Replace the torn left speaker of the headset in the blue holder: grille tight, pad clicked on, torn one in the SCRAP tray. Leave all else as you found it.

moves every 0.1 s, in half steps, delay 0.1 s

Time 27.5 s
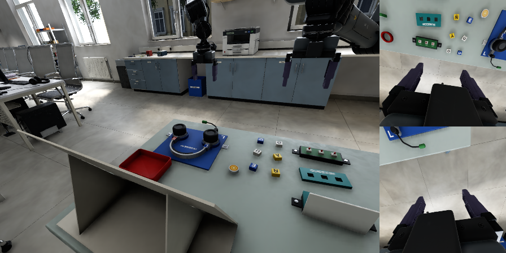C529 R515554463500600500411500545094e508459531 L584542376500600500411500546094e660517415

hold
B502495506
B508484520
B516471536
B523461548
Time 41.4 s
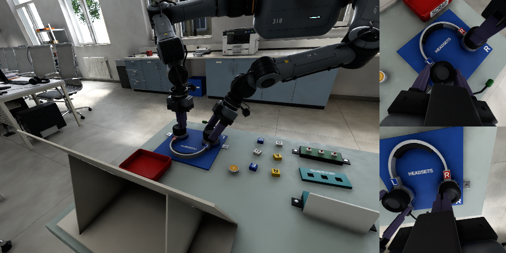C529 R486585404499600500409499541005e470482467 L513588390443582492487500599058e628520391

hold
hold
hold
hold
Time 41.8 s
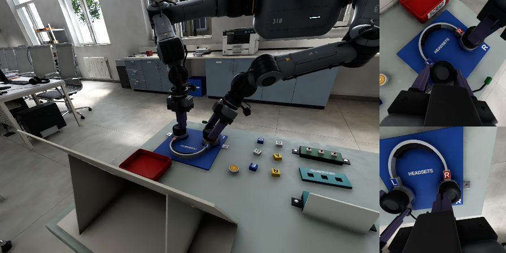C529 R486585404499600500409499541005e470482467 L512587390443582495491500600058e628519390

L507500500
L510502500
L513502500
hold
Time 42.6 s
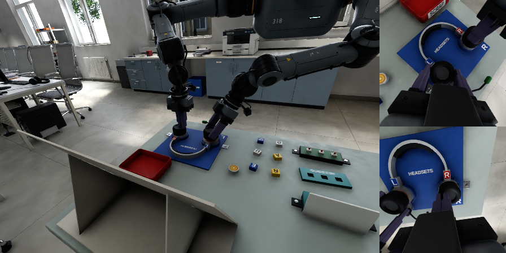C529 R486585404499600500409499541005e470483467 L513586390443582495491500600058e629519390

L508460499e501482486
L506462499
L504472501
L504486501
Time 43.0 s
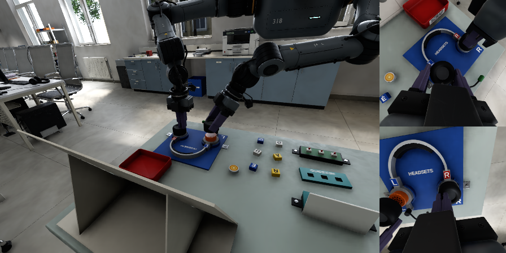C529 R486585404499600500409499541005e470483467 L514578390443582495491500600058e629516387

hold
hold
hold
R507514500 L524502498
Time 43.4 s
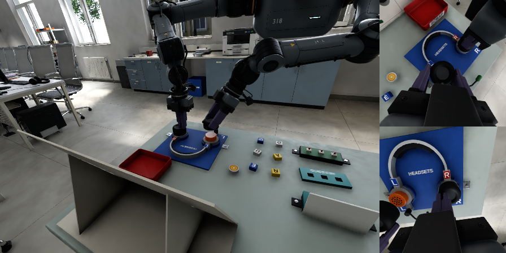C529 R486585404499600500409499541005e470483467 L513576390443582495491500600058e629515387

R511498498498500499540 L544504495
R532482487498504499540 L566504489
R550470473498508499540e505490466 L578504488
R571480458500512500540e509494447 L589512484
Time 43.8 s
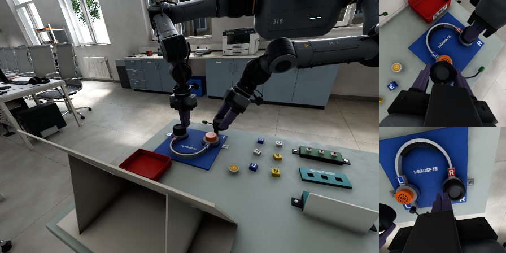C529 R491583402500600500410500543007e470482466 L525576388443582495490500600058e637518383

R585494453500514500540e517506430 L591524485
R589502454501514498529e521510428 L581542488
R577504460501512498500e524510431 L562556494
R547512473500508500500 L538550496
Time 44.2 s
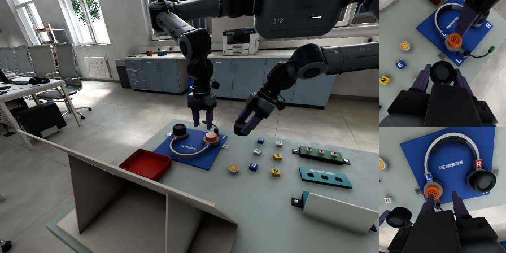C529 R509581393500600500415500552045e474483452 L543583386443582495490500600058e656522379

R522520487500504500500 L520536497
R507516498500502500500 L506518499
hold
hold
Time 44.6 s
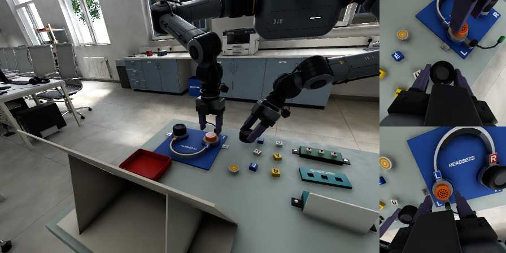C529 R514584390500600500416500555058e477485445 L547589385443582495491500600058e662526380

hold
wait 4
L497502500
L494500501
hold
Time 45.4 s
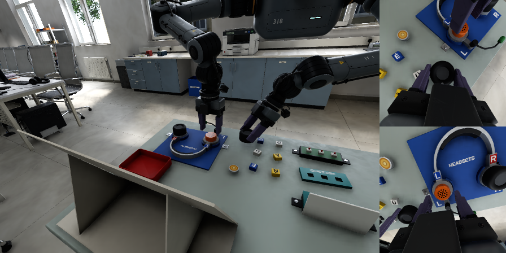C529 R514584390500600500416500555058e477485445 L547589385443582495491500600058e662526380

L498500499
hold
hold
R501516498
R501532498
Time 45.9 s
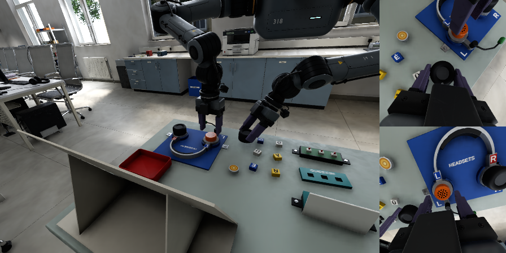C529 R514584390500600500416500555058e477485445 L546589385443582495491500600058e661526380

R500538500
R500532500500500500478
R500518500
R501506498
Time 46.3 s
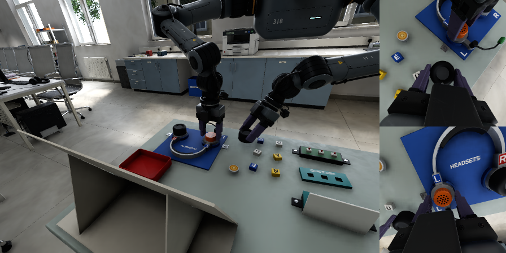C529 R514591390500600500416500555058e478489444 L546589385443582495491500600058e661526380

hold
hold
hold
R500500500500492500491
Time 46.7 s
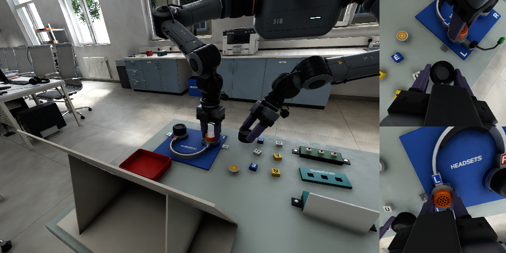C529 R514592390500600500416500555044e478489444 L546589385443582495491500600058e661526380

R500500500500450500500
R500500500500406500500e500482493
R500500500500388500500
R500500500500384500500
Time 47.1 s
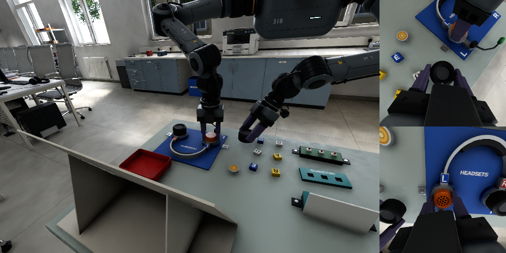C529 R514592390500600500400500509044e478487443 L546589385443582495491500600058e661526380

R500500500500384500500
R500500500500384500500e502480491
R500500500500384500500
R500500500500384500500
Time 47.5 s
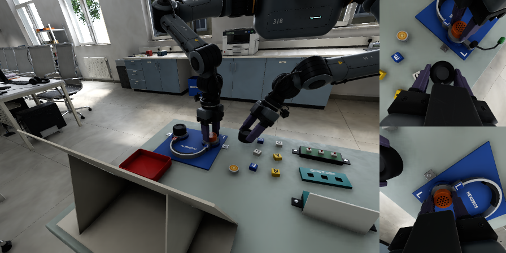C529 R514592390500600500431500428044e479484441 L546589385443582495491500600058e661525380

R500500500500384500500e503486492
R500500500500384500500
R500500500500384500500e505478486
R500500500500384500500e503488492 Le501500496
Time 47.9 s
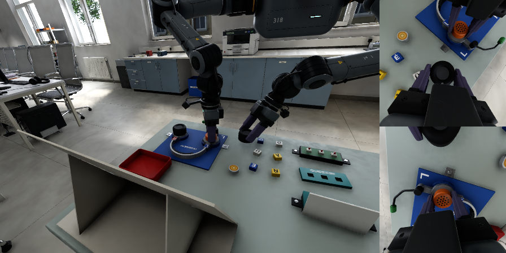C529 R514592390500600500513500401044e479481439 L546590385443582495491500600058e661525380

R500500500500384500500
R501500498500384500500e501500498
R501500498500382500500e500504500
R500500500500384500500
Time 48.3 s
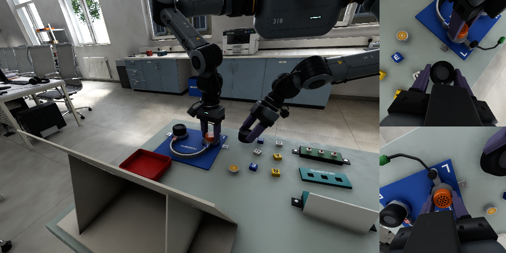C529 R514592390500600500586500449044e480479438 L546590385443582495491500600058e661525380

R500500500500384500500e499504502 Le500498500
R500500500500384500500
R500500500500384500500e501498498
R500500500500384500500e501500498
